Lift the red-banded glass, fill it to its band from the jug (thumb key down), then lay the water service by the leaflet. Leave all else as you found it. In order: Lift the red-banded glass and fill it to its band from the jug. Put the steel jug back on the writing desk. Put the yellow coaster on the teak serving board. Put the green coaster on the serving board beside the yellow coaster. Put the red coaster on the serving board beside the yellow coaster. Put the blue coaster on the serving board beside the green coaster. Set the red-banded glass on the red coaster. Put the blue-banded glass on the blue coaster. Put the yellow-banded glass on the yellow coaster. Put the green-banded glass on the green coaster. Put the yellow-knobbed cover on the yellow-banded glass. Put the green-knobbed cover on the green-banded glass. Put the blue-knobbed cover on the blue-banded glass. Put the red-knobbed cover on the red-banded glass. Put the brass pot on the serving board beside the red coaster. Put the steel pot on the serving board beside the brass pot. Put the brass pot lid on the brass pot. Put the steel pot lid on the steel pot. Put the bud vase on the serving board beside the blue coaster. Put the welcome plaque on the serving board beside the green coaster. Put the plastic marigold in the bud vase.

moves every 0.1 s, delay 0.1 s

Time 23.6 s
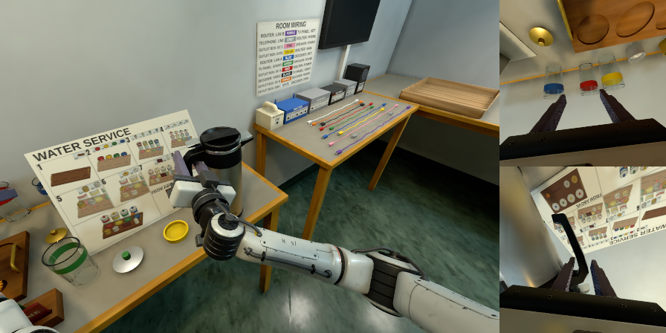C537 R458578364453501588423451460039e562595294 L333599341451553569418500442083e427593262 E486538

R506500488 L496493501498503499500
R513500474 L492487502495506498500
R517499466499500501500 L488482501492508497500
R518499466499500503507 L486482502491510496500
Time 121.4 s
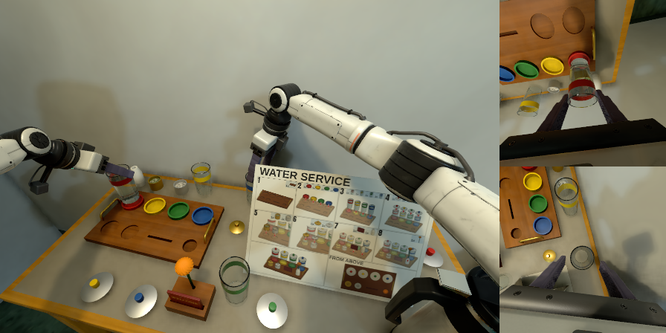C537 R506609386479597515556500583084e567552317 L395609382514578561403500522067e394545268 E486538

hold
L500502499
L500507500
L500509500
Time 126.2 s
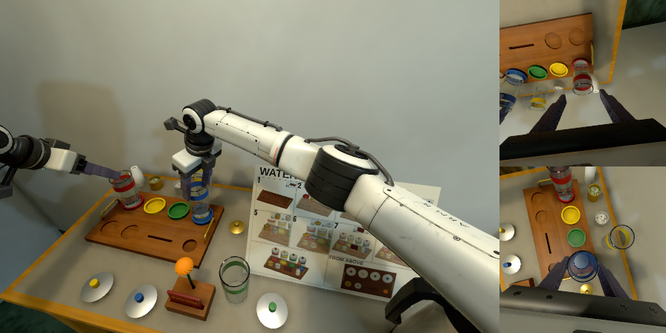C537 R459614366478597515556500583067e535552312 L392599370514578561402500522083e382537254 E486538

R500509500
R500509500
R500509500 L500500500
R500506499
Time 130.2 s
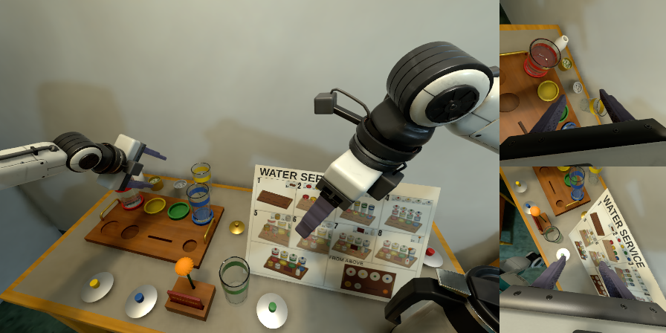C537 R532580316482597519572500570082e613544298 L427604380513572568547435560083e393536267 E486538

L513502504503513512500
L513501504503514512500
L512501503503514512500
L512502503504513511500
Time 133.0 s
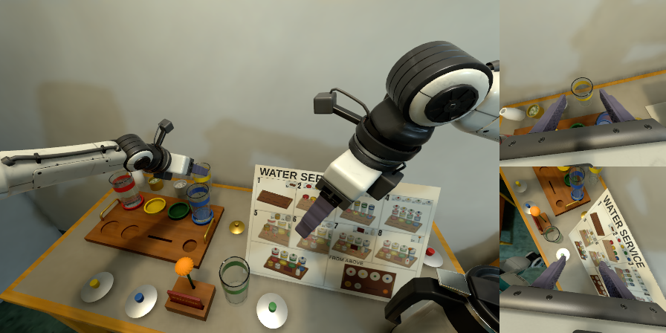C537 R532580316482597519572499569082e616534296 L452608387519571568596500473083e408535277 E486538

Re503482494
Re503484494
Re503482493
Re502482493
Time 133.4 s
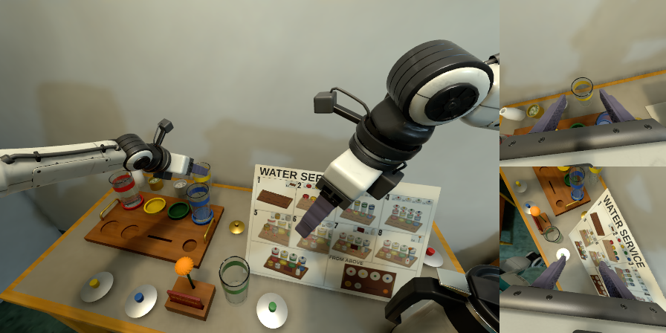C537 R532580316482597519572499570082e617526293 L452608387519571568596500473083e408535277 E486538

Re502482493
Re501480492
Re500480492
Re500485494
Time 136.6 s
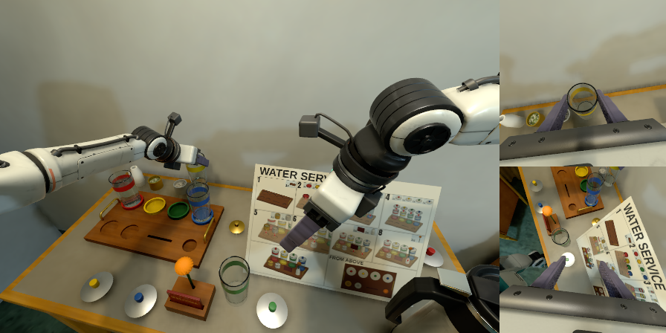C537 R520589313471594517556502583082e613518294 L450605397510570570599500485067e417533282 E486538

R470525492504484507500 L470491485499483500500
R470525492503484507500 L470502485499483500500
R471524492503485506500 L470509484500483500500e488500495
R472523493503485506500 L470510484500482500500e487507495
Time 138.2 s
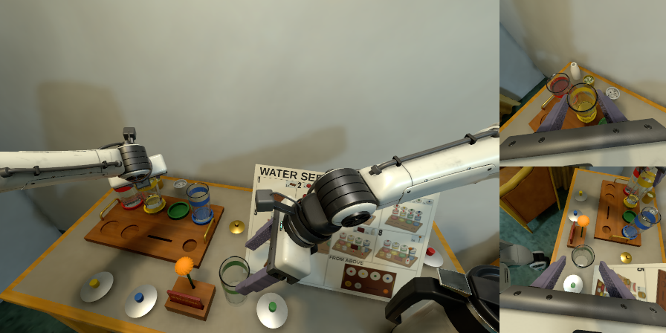C537 R498608306451587508517501599082e603527305 L415611377463571560585500553067e408531277 E486538

L500509500e499511501
L500509500e498512500
L500509499e499511501
L500508500e501506501
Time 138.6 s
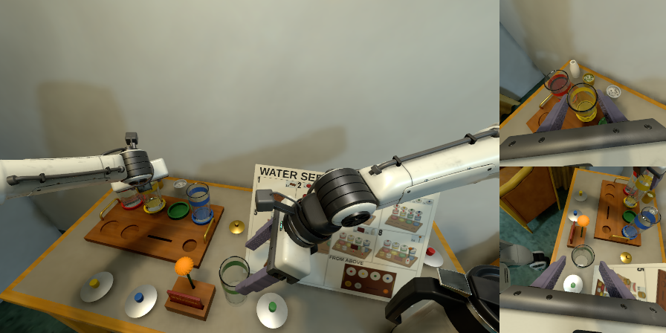C537 R498608306451587508517501599082e603527305 L415615377463571560585500553067e407536277 E486538

L500504500e500503500
Le500500500
hold
hold
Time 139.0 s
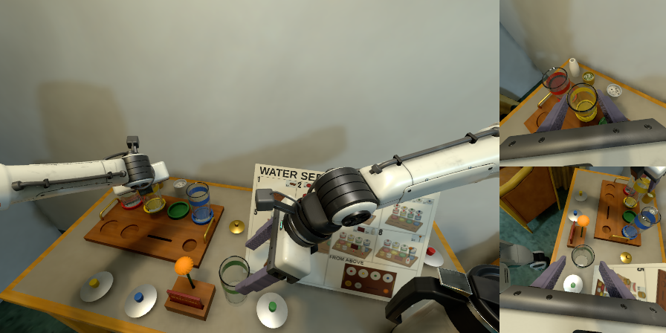C537 R498608306451587508517500599082e603527305 L415617377463571560585500553067e408536277 E486538

hold
hold
hold
hold
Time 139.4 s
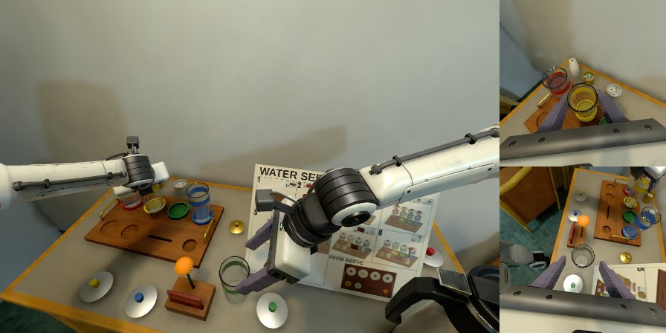C537 R498608306451587508517501599082e603527305 L415617377463570560585500553067e408536277 E486538

hold
hold
hold
hold
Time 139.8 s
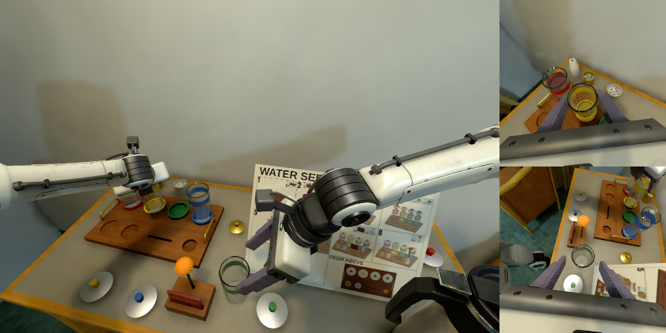C537 R498608306451587508517501599082e603527305 L415617377463570560585500553067e408536277 E486538

hold
hold
hold
hold
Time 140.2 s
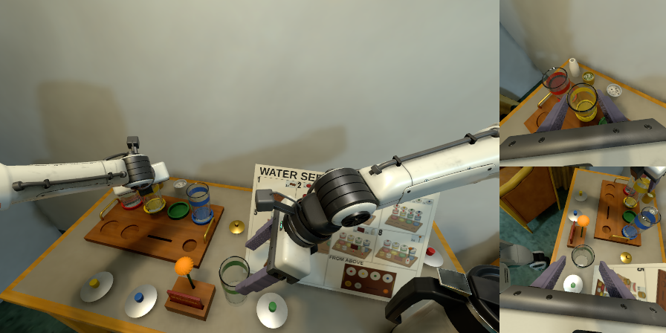C537 R498608306451587508517501599082e603527305 L415617377463570560585500553067e408536277 E486538

R495508501
R490517502501500500500
R487521502
R487522502
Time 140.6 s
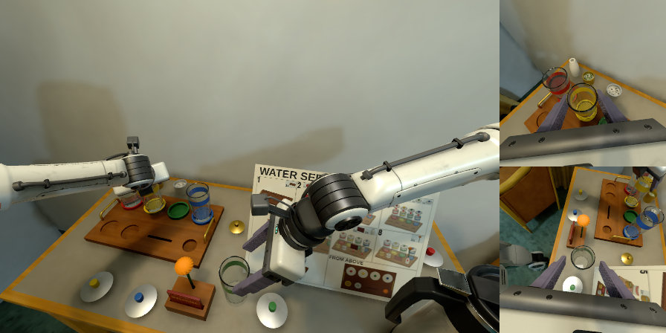C537 R495614307451587509517500599082e598531308 L415617377463571560585500553067e408536277 E486538

R489521502
R491517502e487509507
R495509501e491503504
hold
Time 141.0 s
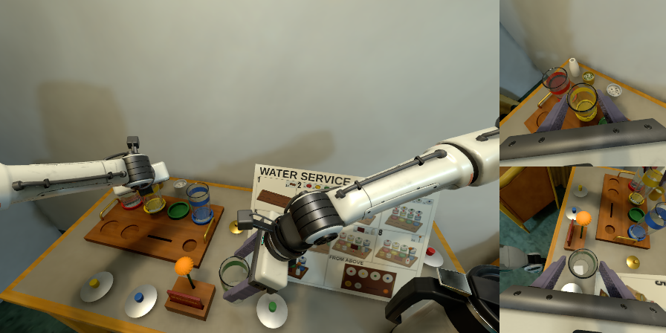C537 R491622308451587509517500599082e593535312 L415617377463571560585500553067e408536277 E486538

R500500500
R500500500500500500460 L500500500500500500516
R500500500500500500460
R500500500500500500460
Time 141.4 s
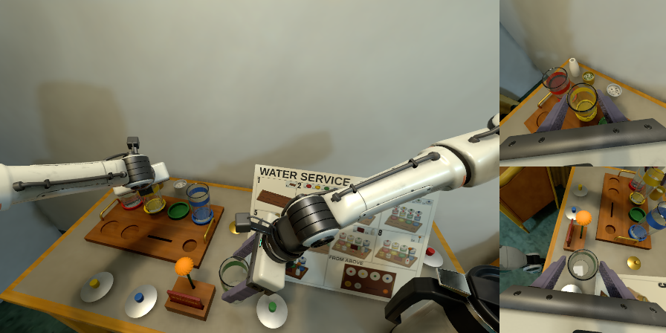C537 R491622308451587509517500599070e593535312 L415617377463571560585500553067e408536277 E486538

R500500500500500500460
R500500500500500500490
R500500500500500500490
R500500500500500500490 L501499499
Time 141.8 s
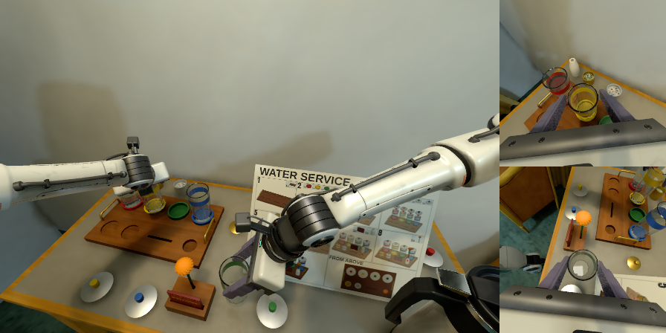C537 R491622308451587509517500599067e593535312 L415617377463571560585500553083e408536277 E486538

L505490491
R500497500 L510479483
R498485502 L514471477
R494472506500501500500 L515471472499499500494
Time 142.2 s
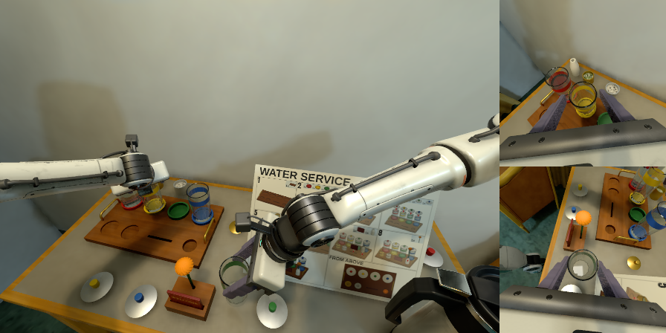C537 R490619308451587509517500599067e593533311 L419609371463570560585500553083e404530274 E486538

R484471517500503500500 L508483465498496499500
R473474529500505500500 L499498458497494497484e485487487
R466479536500505500500 L490513455495492496500
R463483537501506501500e465490509 L484523452494490495482
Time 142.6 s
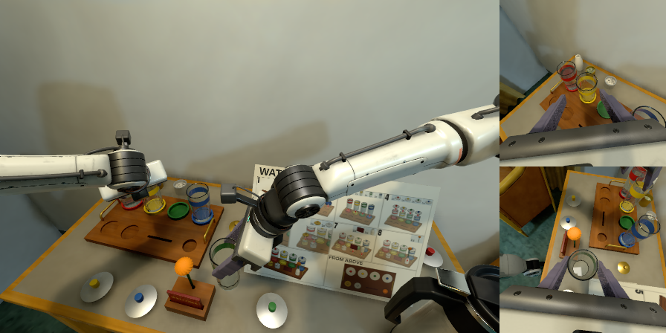C537 R482609317452587510522501598067e584527314 L420605356461573556582499558067e397525269 E486538

R462487536501506501500 L483528451494489495500
R461490535501506501500 L483528451494489495491
R460493535501507501500 L483528451493489495500e483508485
R459495535501507500500 L483527451493489495490e484507484
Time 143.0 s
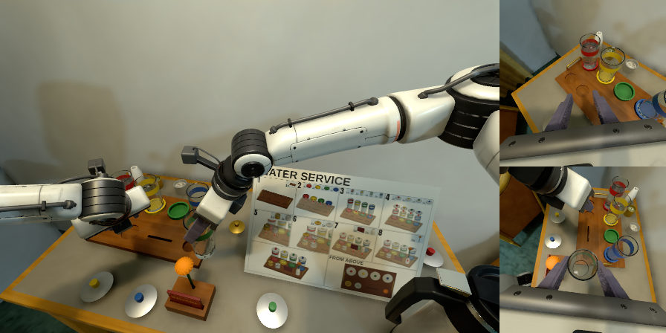C537 R464604332453587515531501595067e566526317 L413617334460581543571498570048e388529262 E486538

R459497535501506500500 L484527451494489495500e483509482
R460499535501506501500 L484527453494489495495e482515480
R462501538501507501500 L487521462495491496500e483513481
R466505540501507500500 L491515472496494497500
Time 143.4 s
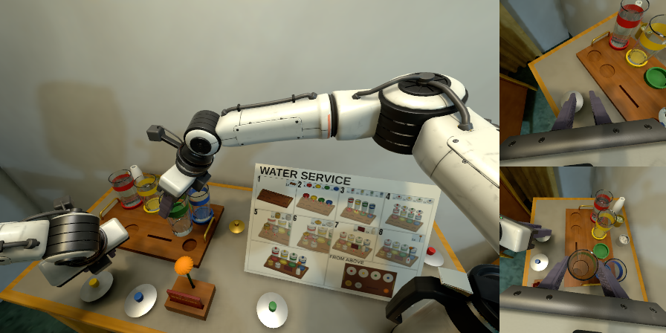C537 R444604350455587519541501591067e545531316 L406630312460587528558500582033e381534253 E486538

R477512544502509500500 L495508485
R488518547502511501500
R496516541501509501500
R501513530501507500500
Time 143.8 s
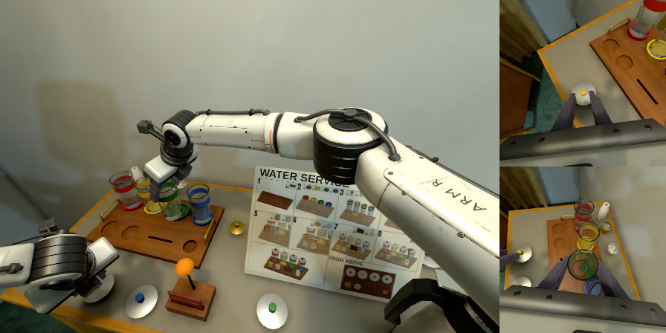C537 R436610368457587525552501585067e528542310 L405633308461588526556500583033e379536251 E486538

R502507516 L500500500
R501502506
hold
hold
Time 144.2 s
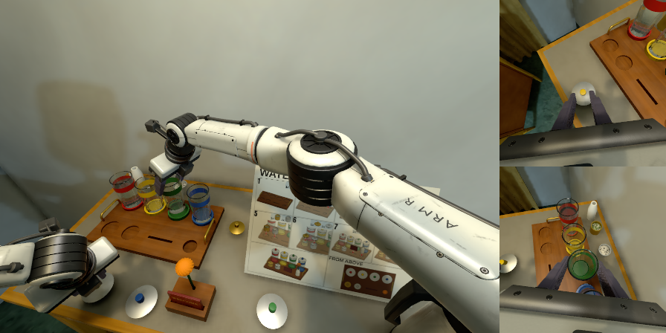C537 R436612372458587528555500583067e524544309 L405633308461588526556501583033e379536251 E486538

hold
hold
R501500500
hold
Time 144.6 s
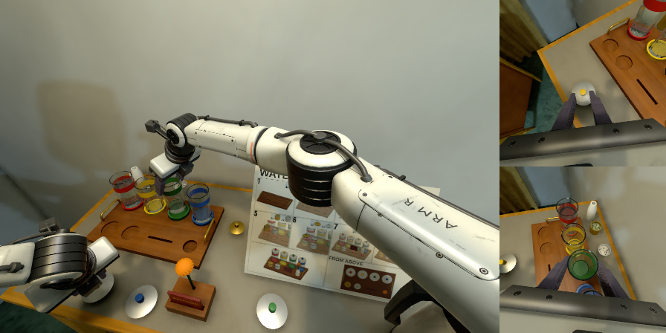C537 R437612372458587528555500583067e524544309 L405633308461588526556501583033e380536251 E486538

R501500500
hold
hold
hold
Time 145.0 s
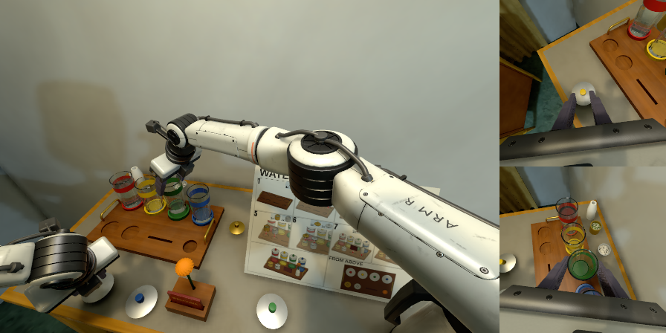C537 R437613372458587528555500583067e525544309 L405633308461588526556501583033e380536251 E486538

R500503499
R500508499
R500510499
R500509500
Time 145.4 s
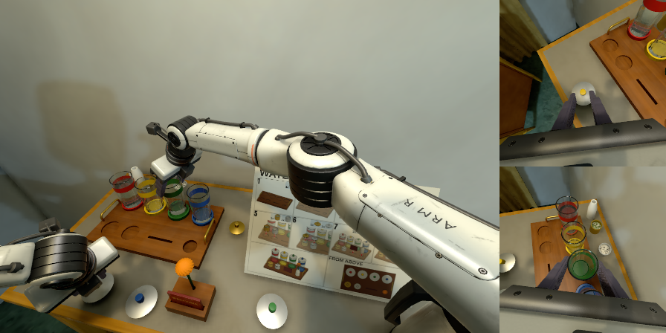C537 R437616371458587528555500583067e525546308 L405633308461588526556501583033e380536251 E486538

R500508500
R500508500
R500505500
hold
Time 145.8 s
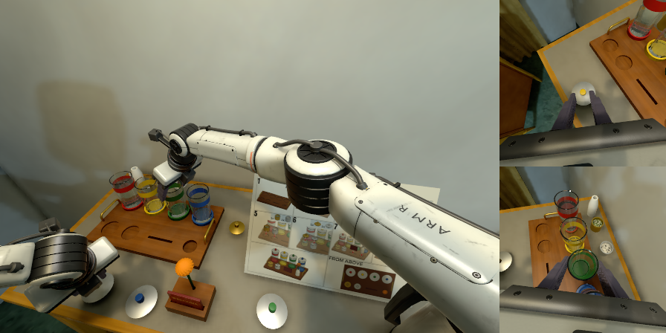C537 R437619372458587528555500583067e524548308 L405633308461588526556501583033e379536251 E486538

hold
L496509503500499499500
L492517506e498513498
Re500502501 L491519506e498519497
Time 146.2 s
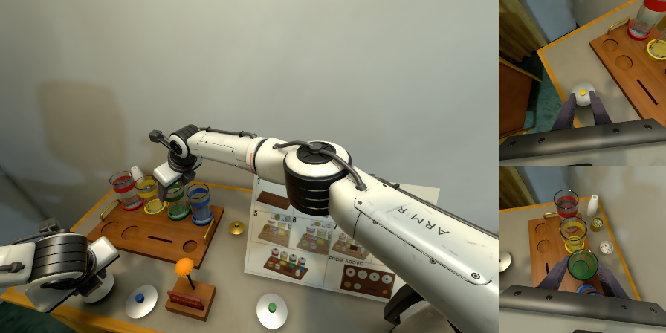C537 R437618372458586528555500583067e524547308 L403636309461589526555500583033e379538251 E486538

L492517505
L495510504
hold
hold
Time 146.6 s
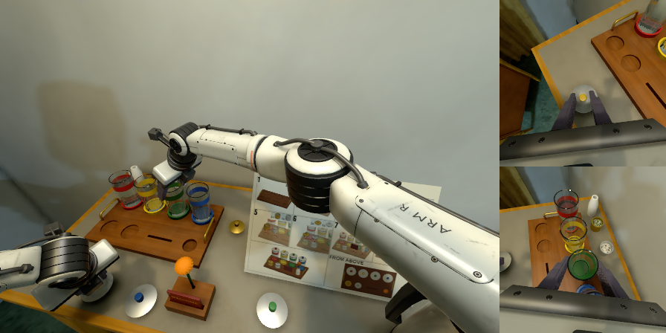C537 R437618372458587528555500583067e524547308 L401640311461589526555500583033e379541251 E486538

R500501500500500500515 L500500499501500500467
hold
hold
hold
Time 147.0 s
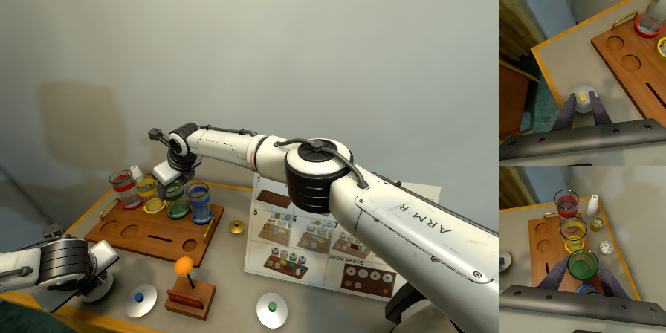C537 R437618372458586528555500583073e524547308 L401640311461588526555499583033e379542250 E486538

hold
hold
R501498499 L500498501
R505487496e514486508 L500486502
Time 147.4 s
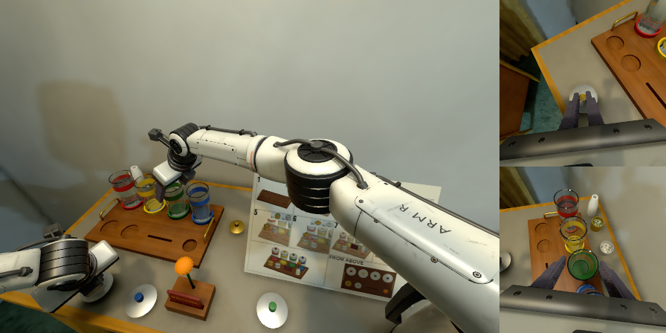C537 R437618371458587528555500583082e525547309 L401640311461588526555499583017e379541250 E486538

R511476493e525474513 L500473505
R516468489 L500465516
R518468486499499498500 L499464529
R522477480498497494500 L498465537
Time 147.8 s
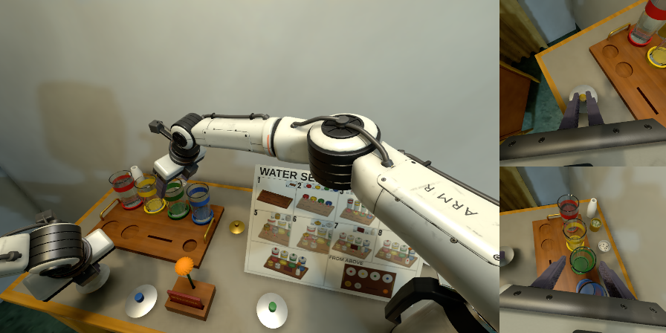C537 R443606367459587528555499583082e537535314 L400626318461588526555499583017e379535251 E486538

R525488473497494489500 L497466539
R527496469497491486500 L498467540e515486518
R527501468496490485497 L498468540e517486519
R527505468496491485500 L498467541e518489519
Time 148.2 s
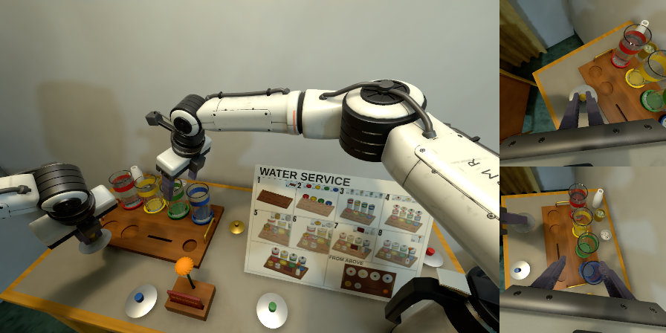C537 R454603356471593522546493588082e543528315 L399614333461589526555500583017e386530258 E486538

R527508468497491484500 L498467540e520491520
R527511468497491484492 L500469541e524492522
R527515468496490484489 L504473543e529495525
R528517469496490484500 L512481544
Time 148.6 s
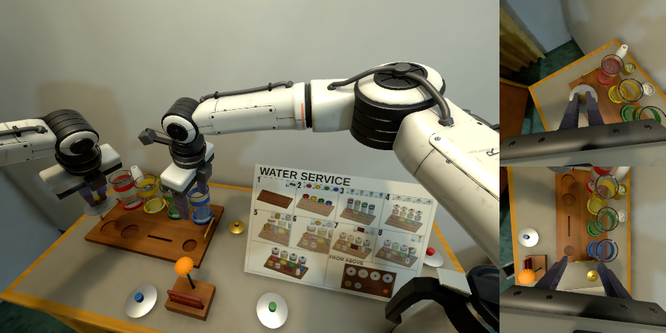C537 R466606343491598516532488594068e544524315 L399599351462589525555500584017e396526268 E486538

R528517469496491484493e493498498 L519490544
R527517469497491485500e493499498 L526503540
R527517470497491485494e491501498 L530511535
R527517470496491484500e489502497 L528515526
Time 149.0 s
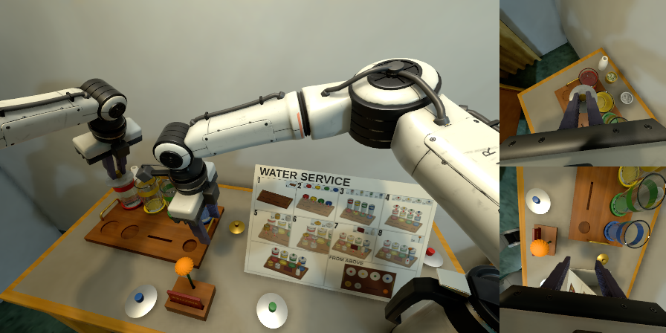C537 R478614329512599512514486598055e541524314 L408597370462589525555500584017e418531282 E486538

R527516469496491485494 L521513517
R527516469497491485500 L510508508
R527516470497491485493 L503502503
R526516471497491485500
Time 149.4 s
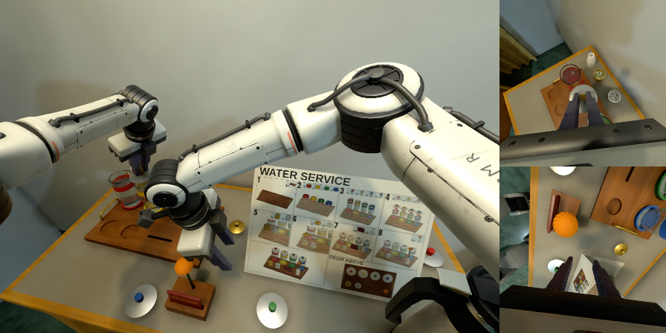C537 R492622314535593511495490599042e536526313 L415601376461588526555500583017e427535285 E486538

R527516471497491484494
R527515471497491485500e481510494
R526514472497492486497e480512493
R521512477498494488500e484513494
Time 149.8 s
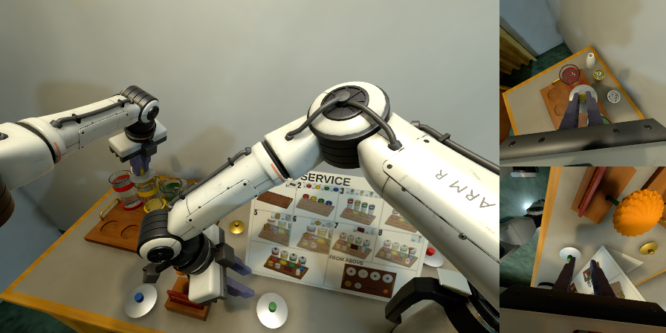C537 R504629302554583514480496598033e528532310 L415601376461588526555499583017e427536285 E486538

R515509484498495491500e488510495
R507504491
hold
hold
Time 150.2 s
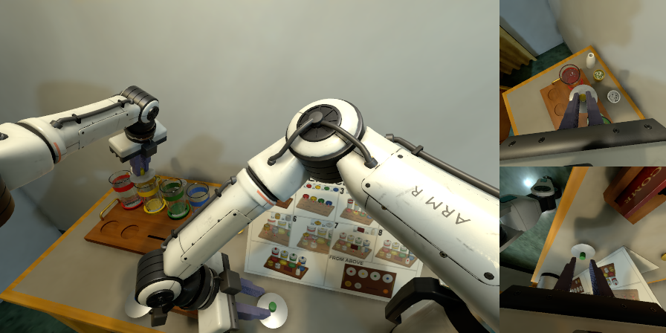C537 R508632297560579515476500597033e525534309 L415601376461588526555499583017e427536285 E486538

hold
hold
hold
L501504499
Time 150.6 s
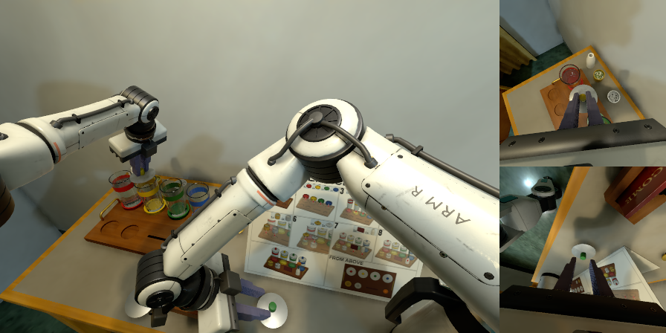C537 R508632297560579515476500597033e525534309 L415601376461588526555499583017e427536285 E486538

L501507498
L501508498
L500508499
L500509500
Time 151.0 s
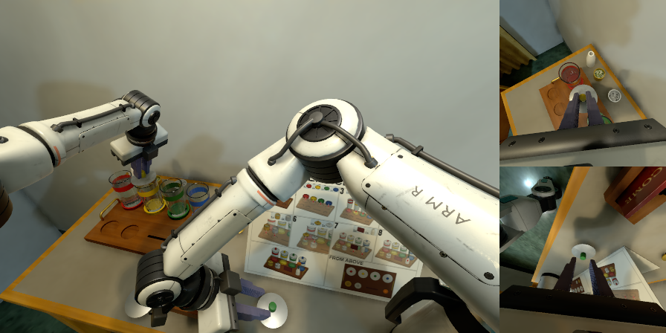C537 R508632297560579515476500597033e525534309 L416604375461588526555499583017e426537285 E486538

L500508500
hold
L500501500
hold
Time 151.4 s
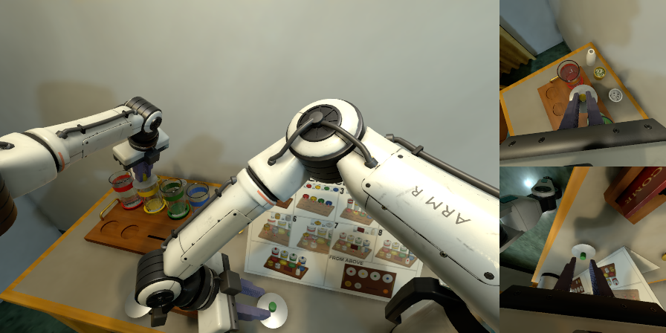C537 R508632297560579515476500597033e525534309 L416607376461588526555499583017e426538285 E486538

hold
R507509502
R514517504500500499500e511515506
R516520504e514522507 Le500501500
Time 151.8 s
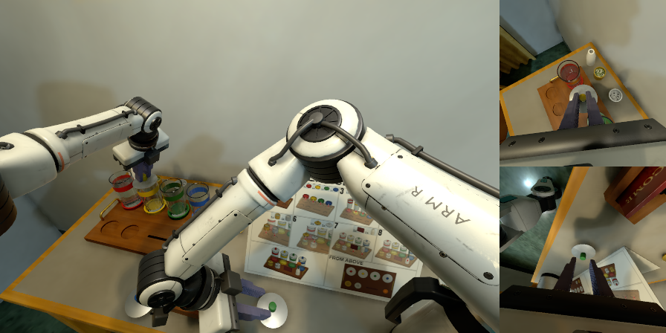C537 R511635298560579515476500597033e527537310 L416607376461588526555499583017e426538285 E486538

R514518504e512517505
R508511502
hold
hold
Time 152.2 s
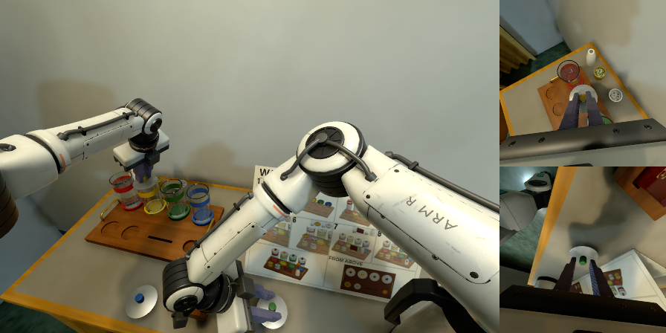C537 R515641299560578515476500597033e530543312 L416608376461588526555499583017e426539285 E486538

R499499500500499500467 L500501500499500500517
hold
hold
R500500501
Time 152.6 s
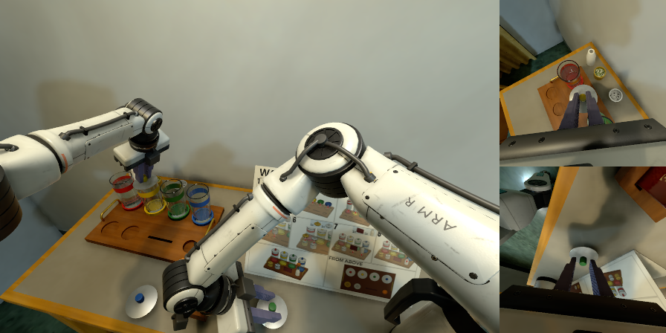C537 R515641299560578516475500597019e530543311 L416608376461588526555500583017e427539285 E486538

hold
hold
L501497500
L505488497
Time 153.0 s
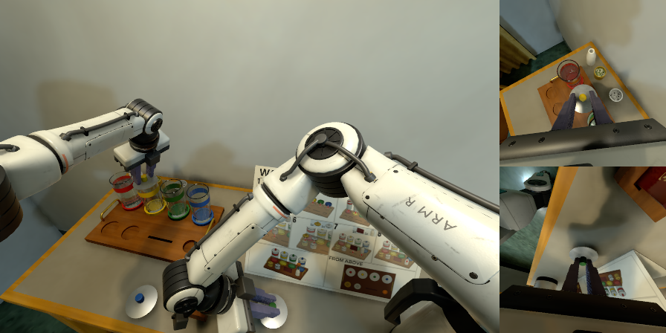C537 R515641299560578516475500597016e530543311 L416608375461589526555500583034e427539285 E486538

L509479492
L511480482499498497500
L512489471497496494500
L510505462496495491500e467491488
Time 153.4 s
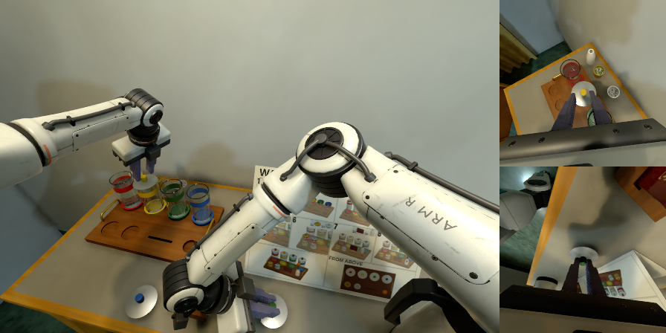C537 R515641299560578516475500597016e530543311 L421600368464590524553499585034e418532282 E486538

L508519457495493488500e463496483
L506525454494492487500
L506525454493493487500
L507526454493493487500
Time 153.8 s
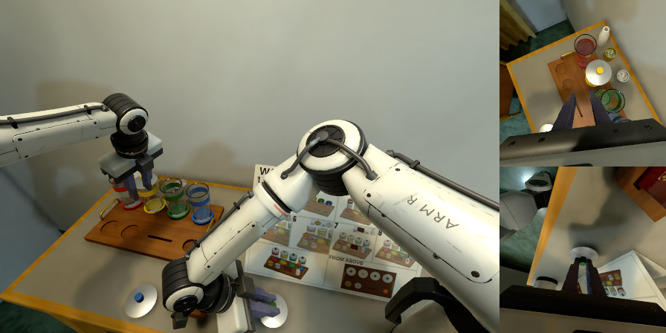C537 R515640299560578516475500597016e530542312 L424609349479597514544496590034e402532274 E486538

L507525454493492487500
L507525454493492486500e470511476
R500498500 L507525454494492486500
R499486501 L507525454494493487500
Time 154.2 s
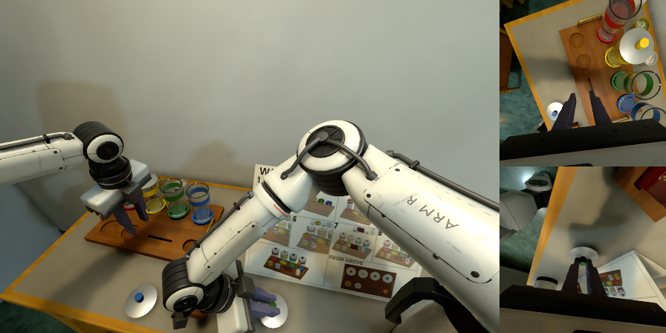C537 R515640299560578516475500597016e530542312 L428619329498600505532496595034e389537263 E486538

R497473504500498500500 L508524455494493487500
R490466512499492500500e499474499 L508523456494493487500
R482465520499486500500 L507521458494493488500
R477468525500483500500 L505517466495494490500
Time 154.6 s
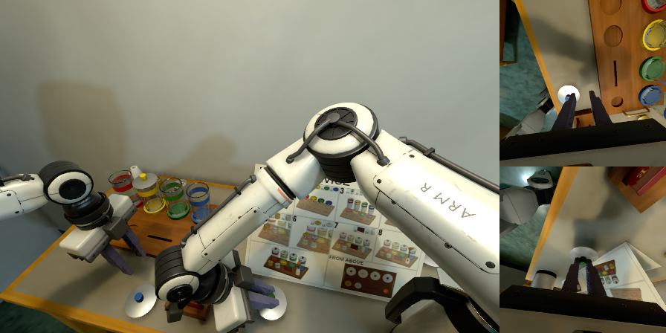C537 R510626304557579522464501593016e531532312 L431629309517599498521498598034e379544250 E486538

R476471526501482499500 L504513475496496493500
R476472526501482499500 L502507487498498496500
R476472527500482500500
R476472527500482500500
